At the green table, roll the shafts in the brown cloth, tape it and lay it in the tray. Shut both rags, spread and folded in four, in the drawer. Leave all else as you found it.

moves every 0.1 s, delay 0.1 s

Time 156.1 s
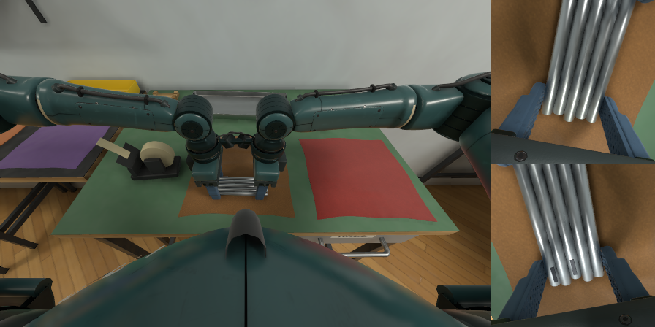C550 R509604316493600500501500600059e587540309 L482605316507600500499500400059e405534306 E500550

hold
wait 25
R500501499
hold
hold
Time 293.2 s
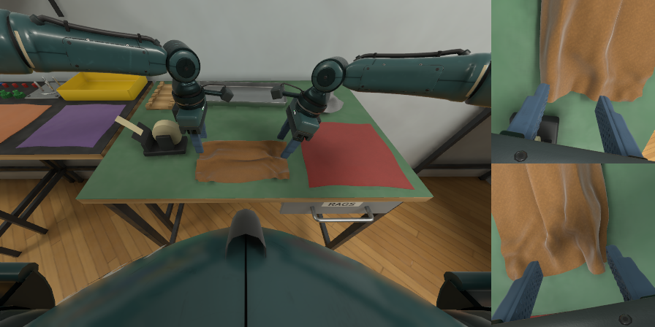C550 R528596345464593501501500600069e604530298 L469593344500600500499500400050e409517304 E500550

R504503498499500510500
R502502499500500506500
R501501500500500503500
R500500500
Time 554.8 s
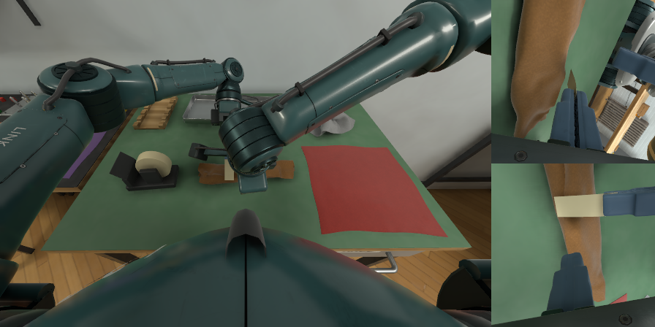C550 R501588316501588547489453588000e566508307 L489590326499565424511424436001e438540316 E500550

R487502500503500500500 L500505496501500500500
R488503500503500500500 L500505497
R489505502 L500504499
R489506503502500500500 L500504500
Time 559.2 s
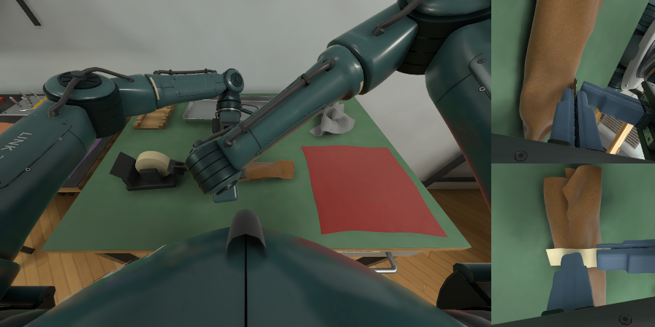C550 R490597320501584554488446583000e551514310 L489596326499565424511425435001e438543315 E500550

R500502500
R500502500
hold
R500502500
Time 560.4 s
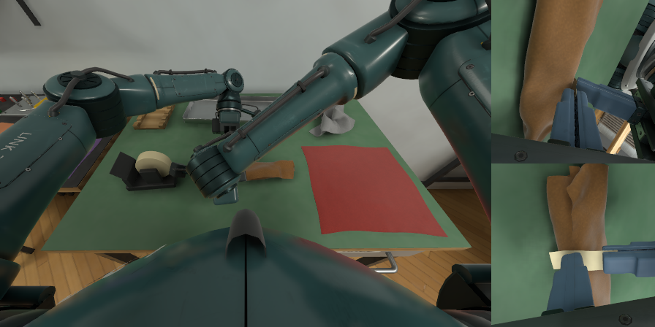C550 R490600320501584554489446583000e550516310 L489596326499565424511425435001e438543315 E500550

hold
R500502500
hold
hold
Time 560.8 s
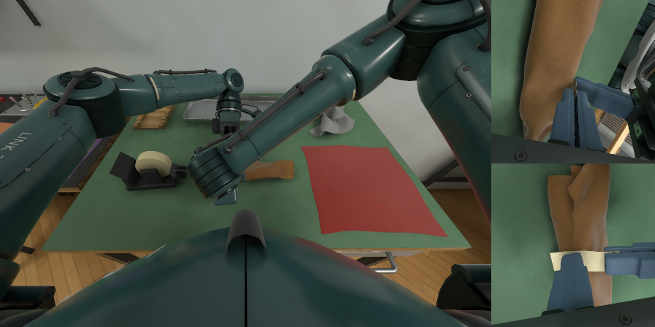C550 R490600320501584554489446583000e550516311 L489596326499565424511425435001e438543315 E500550

hold
hold
hold
hold
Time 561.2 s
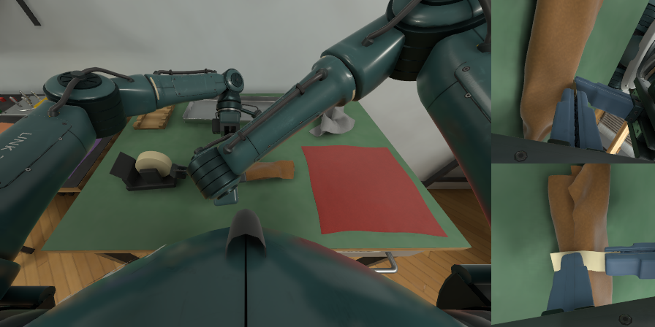C550 R490600320501584554489446583000e550516311 L489596326499565424511425435001e438543315 E500550

hold
R500501501 L500501500
hold
R500502500
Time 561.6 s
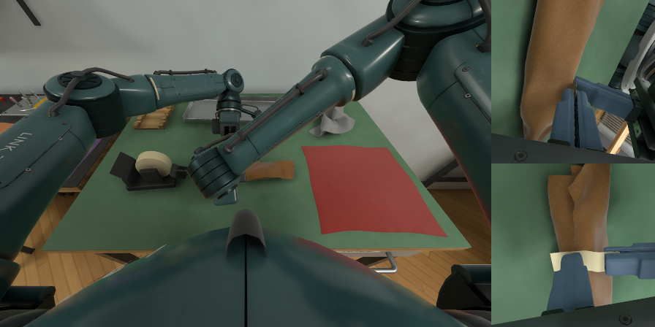C550 R490601321501584554489446583000e550516311 L489596326499565424511425435001e438543315 E500550

R500502500 L500501500
R500502501 L500501500500501500500
L500501501
R500502501
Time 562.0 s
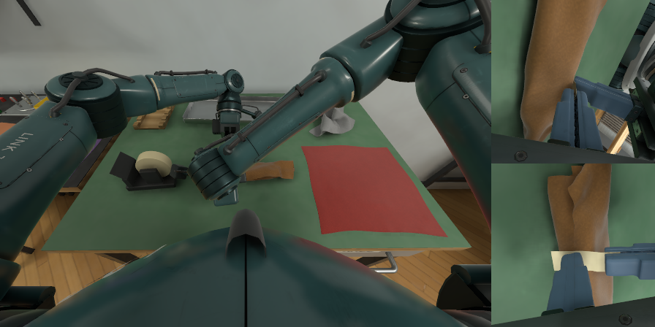C549 R490601321501584554489446583000e550516311 L489597326499566424511425435001e439543316 E500550

R499502501
R500500500
hold
hold
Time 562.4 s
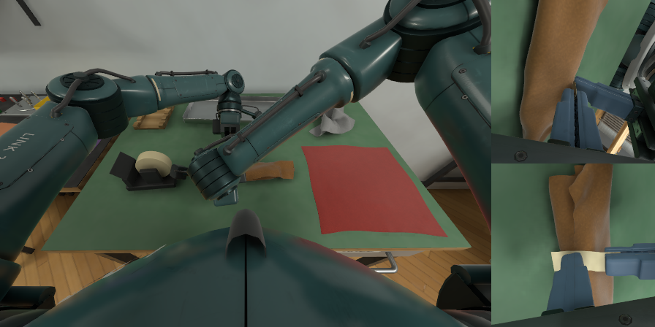C550 R490601321501584554489446583000e550517311 L489597326499565424511425435001e439543315 E500550

L500500500
hold
hold
hold
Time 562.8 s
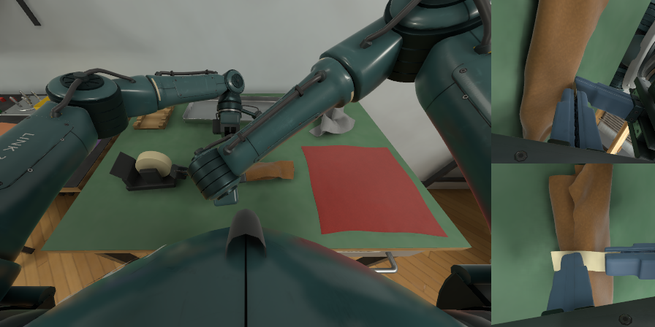C550 R490601321501584554489446583000e550517311 L489597326499565424511425435001e439543315 E500550

hold
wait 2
L500500500500500500510
L500499499500500500507
L500499499500500500507
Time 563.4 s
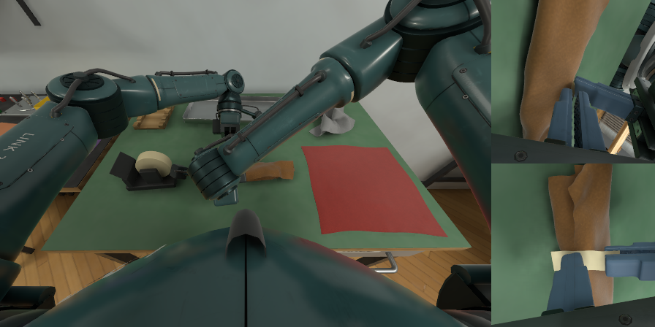C550 R490601321501584554489446583000e550517311 L489597326499566424511425435009e438543315 E500550

L500499499
L500498499500500500503
hold
L500499499
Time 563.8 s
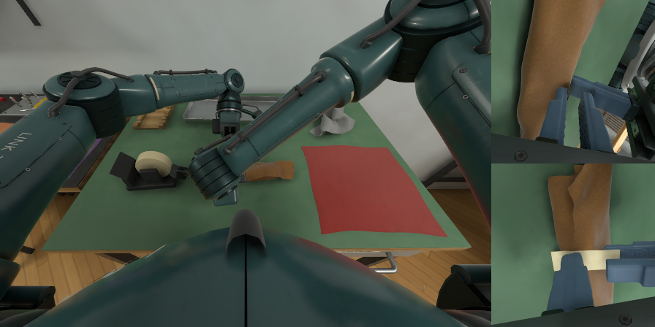C550 R490601321501584554489446583000e550517311 L489596325499566424511425435014e438542315 E500550

hold
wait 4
L500500501
L500500502
L500500502
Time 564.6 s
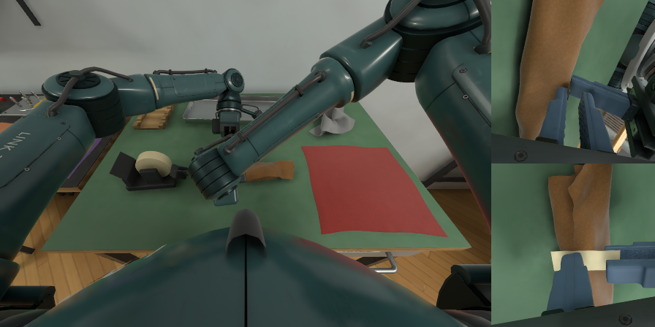C550 R490601321501584554489446583000e550517311 L489596325499566424511425435014e438543315 E500550

L500499503
L500499503
hold
L500500502
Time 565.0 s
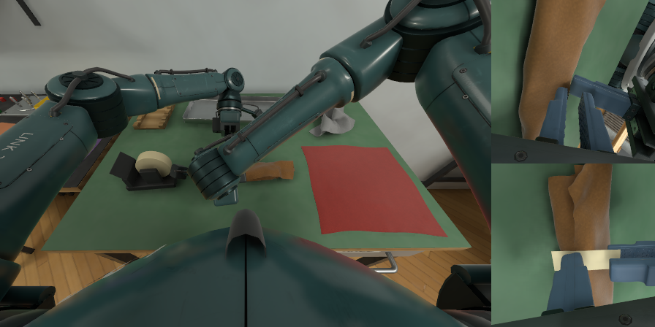C550 R490601321501584554489446583000e550517311 L489596326499566424511425435014e439543316 E500550

L500500503
L500499503
hold
hold
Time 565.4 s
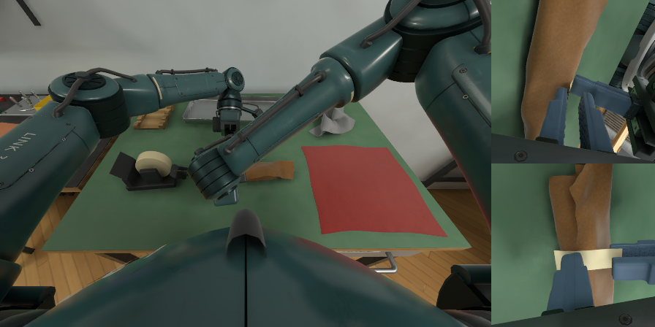C550 R490601321501584554489446583000e550517311 L489596327499565424511425435014e440543316 E500550

L500500501
hold
hold
hold
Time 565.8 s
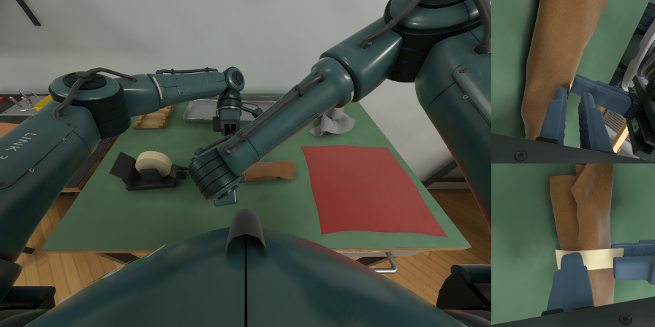C550 R490601321501584554489446583000e550517311 L489596327499565424511425435014e440543316 E500550

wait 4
R500499500
R500498499500499501500
R500497498 L500500500
R500495498
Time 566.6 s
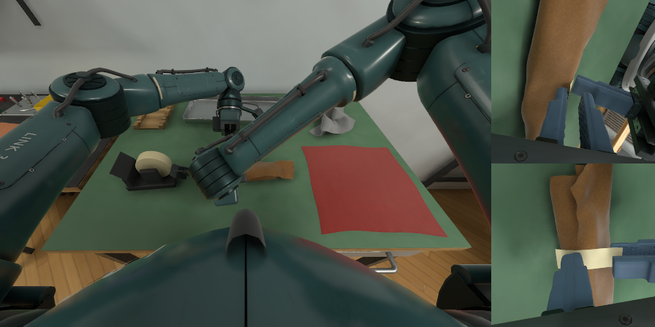C550 R490600320500584554489446583000e551516311 L489596327499566424511425435014e440543316 E500550

R500494500 L499501500
R500494501
R500494502
R500494503
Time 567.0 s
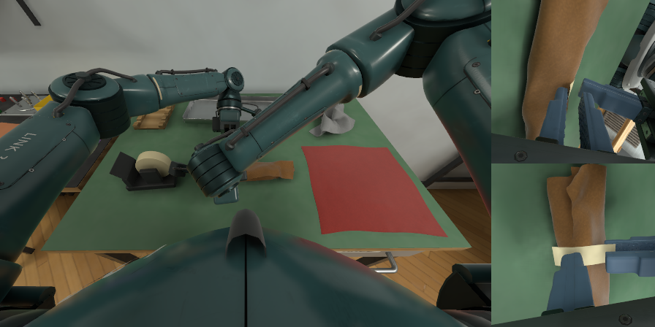C550 R490598320500584554489446583000e552515310 L489596327499566424511425435014e440543316 E500550

R499495505
R499497506
R499498506
R500499505
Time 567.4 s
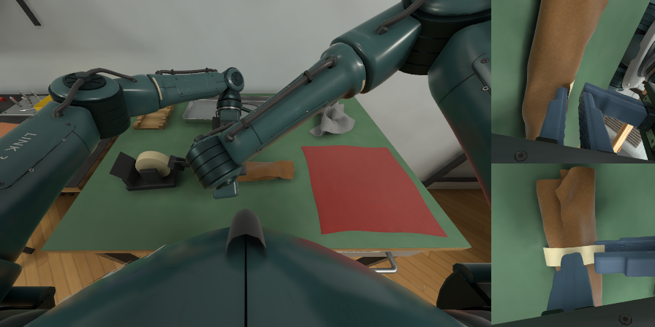C550 R489596323500584554489446583000e553514310 L489596327499566424511425435014e440543316 E500550

R500500504
R500501503 L500501500
hold
hold
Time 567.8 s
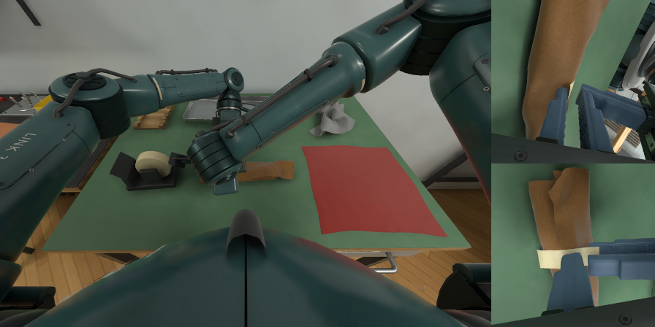C550 R489596324500584554489446583000e553514310 L489596327499566424511425435014e440543316 E500550

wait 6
R500501500
hold
R500502500
hold
R500502500
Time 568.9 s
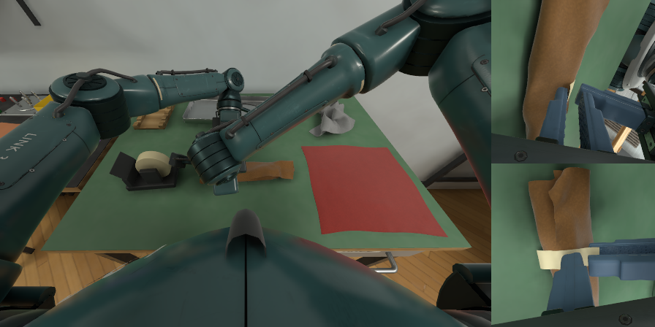C550 R489597324500584554489446583000e553515310 L489596327499566424511425435014e440543316 E500550

hold
R500502500
R500502501
R500502501
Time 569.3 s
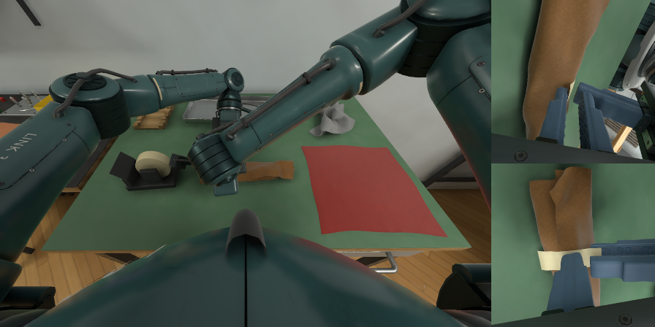C550 R489598324500584554489446583000e553515310 L489596327499566424511425435014e440543316 E500550

R500502500
hold
R500501500500500499500
R500502500
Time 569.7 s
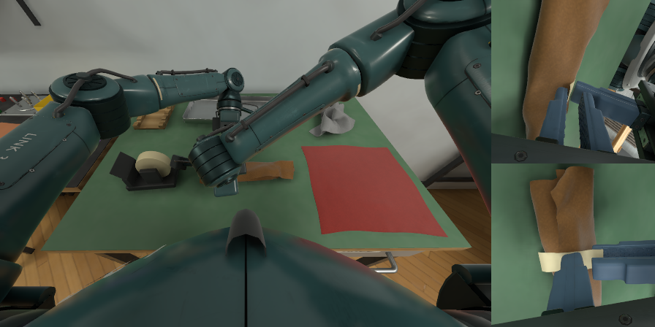C550 R489598324500584554489446583000e552516311 L489596327499566424511425435014e440543316 E500550

R500502500
R500502500
hold
R500502500
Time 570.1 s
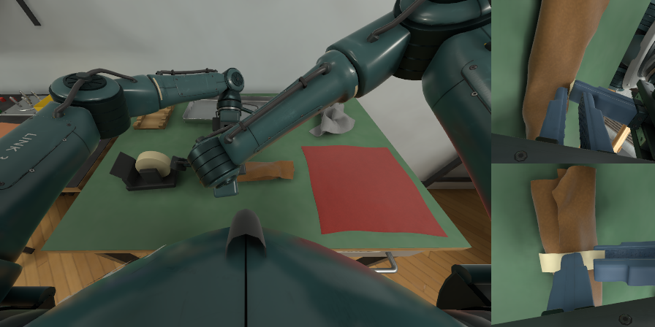C550 R489599324501584555488446583000e552516311 L489596327499566424511425435014e440543316 E500550

R500502500
R500502500
hold
hold
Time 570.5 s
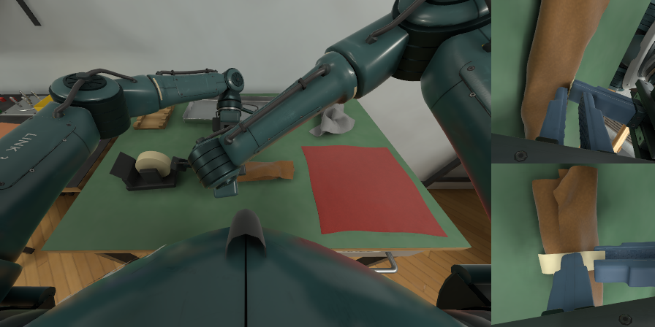C550 R489599324501584555488446583000e552516311 L489596327499566424511425435014e439543316 E500550

hold
hold
R500501500
hold
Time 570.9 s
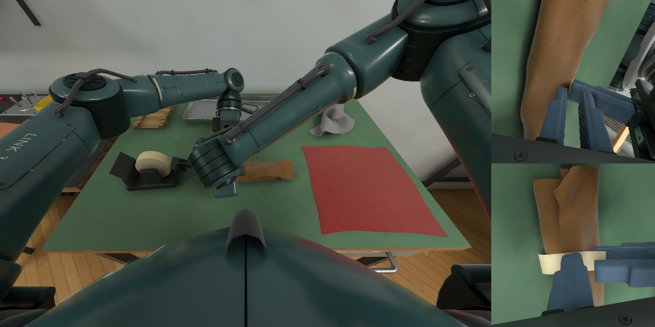C550 R489599324501584555488446583000e552516311 L489596327499566424511425435014e439543316 E500550

hold
R500501500
R500502500
hold
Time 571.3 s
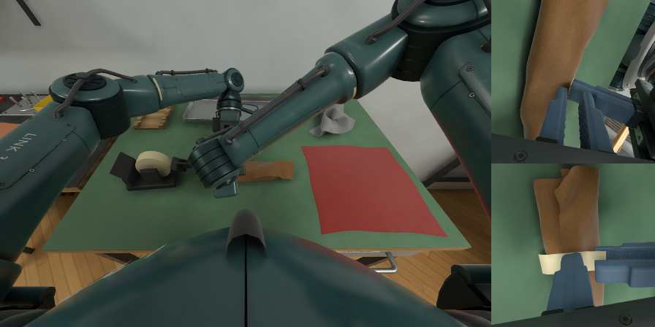C550 R489600324501584555488446583000e552516311 L489596327499566424511425435014e439543316 E500550

hold
hold
hold
hold
R500502500
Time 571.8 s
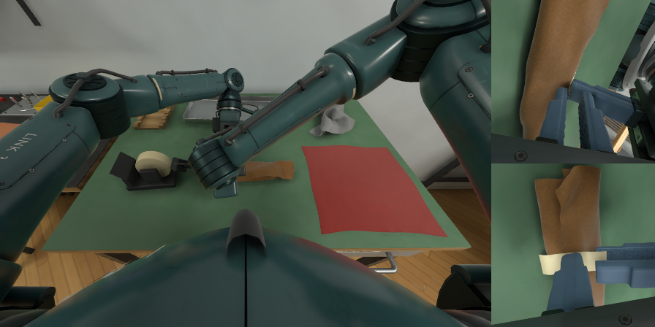C550 R489600324501584555488446583000e552516311 L489596327499566424511425435014e439543316 E500550

hold
hold
hold
hold
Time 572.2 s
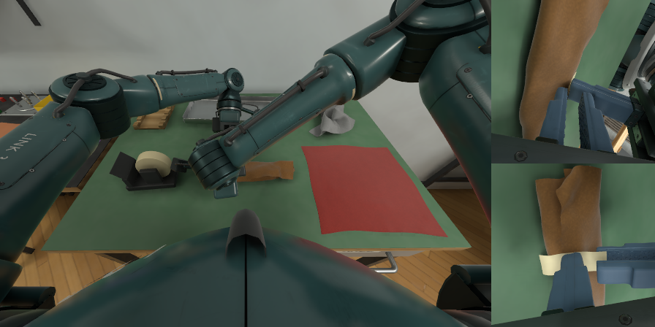C550 R489600324501584555488446583000e552517311 L489596327499566424511425435014e439543316 E500550

hold
R500502501
hold
hold
L500501501
